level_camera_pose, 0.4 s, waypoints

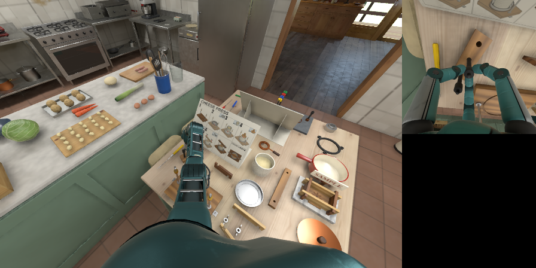R -64 751 548, 0 100 1, 52 0 -85, 14, tips 0 -16 151, 14 8 152, -12 7 152. Base. Head -26 49. Camera 1643, 0 75 66, 100 0 0
R484688387500600501552500415014t500500500i500500500m500500500 B500500500 E500500

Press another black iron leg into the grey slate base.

R484683387500600501552500415001t500513493i482490489m518490489 E501500
